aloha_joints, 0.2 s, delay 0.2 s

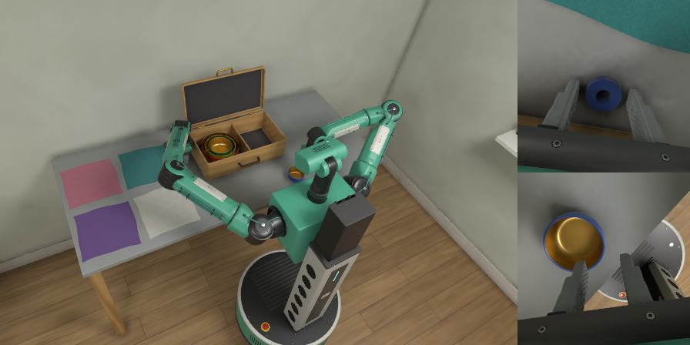R joints 136 51 -113 143 -63 77 -52, 330 -190 906, 1 1 -100, -70 -71 -1, 35. L joints 110 36 -122 74 112 -76 121, 713 300 817, 1 -1 -100, 100 1 1, 52. Torso joints 441. Base. Camera -589 790 2293, 53 -40 -75, -50 -86 11
[1.924, 0.627, -2.128, 1.287, 1.952, -1.320, 2.111, 0.47, 2.366, 0.894, -1.970, 2.495, -1.094, 1.347, -0.913, 0.32, 0.441, 0.000, 0.000, 0.000]

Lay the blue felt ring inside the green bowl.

[1.916, 0.627, -2.126, 1.288, 1.947, -1.315, 2.113, 0.47, 2.366, 0.894, -1.970, 2.495, -1.094, 1.347, -0.913, 0.32, 0.441, 0.000, 0.000, 0.000]
